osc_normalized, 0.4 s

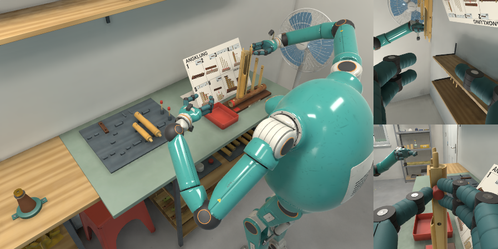R 485 -246 308, 8 100 -1, 100 -8 -1, 4, tips 0 -11 145, 12 10 147, -12 10 147. L 372 209 295, 37 -93 -1, 93 37 0, 48, tips 0 33 145, 12 -32 147, -12 -32 146. Base. Camera -299 833 961, 59 -47 -66, -64 -77 -2

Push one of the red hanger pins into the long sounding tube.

[-0.001, 0.003, 0.000, 0.000, 0.000, 0.000, 0.94, 0.000, -0.043, 0.016, 0.000, 0.029, 0.008, 0.000, 0.037, 0.011, 0.000, 0.000, 0.000, 0.000, 0.000, 0.000, 0.24, 0.000, 0.000, 0.000, 0.000, 0.000, 0.000, 0.000, 0.000, 0.000, 0.000, 0.000, 0.000]
